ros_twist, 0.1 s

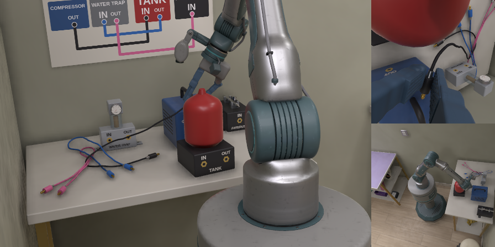R 547 213 171, -2 53 -85, 7 85 52, 12. Base. Camera -913 107 606, 94 8 -33, 6 -100 -5

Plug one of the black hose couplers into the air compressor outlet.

twist: {linear: {x: -0.003, y: -0.130, z: -0.154}, angular: {x: 0.50, y: -0.03, z: 0.75}}
gripper: {position: 0.000}
cmd_vel: {linear: {x: 0.000, y: 0.000}, angular: {z: 0.00}}
